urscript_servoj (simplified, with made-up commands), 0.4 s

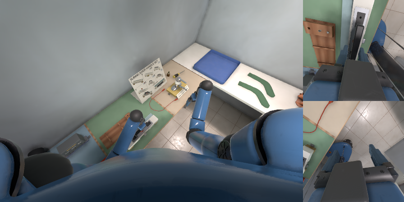R joints 24 13 101 0 -115 -24, 468 -387 968, 0 0 -100, 0 -100 0, 94. L joints -32 -8 116 0 -107 -18, 336 56 912, 1 -1 -100, -77 -64 0, 35. Torso joints 774. Base. Camera 97 -7 1684, 51 -5 -86, -10 -100 0
right: servoj([0.4158, 0.2325, 1.7668, -0.0003, -1.9997, -0.4158])
right: rq_move(0)
left: servoj([-0.5548, -0.1405, 2.0213, 0.0036, -1.8728, -0.3192])
left: rq_move(159)
set_torso([0.774])
set_base([0.000, 0.000, 0.0000])

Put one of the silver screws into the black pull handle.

left: servoj([-0.3416, -0.0518, 1.8679, 0.0044, -1.8102, -0.5324])
set_base([0.000, 0.000, -0.0001])
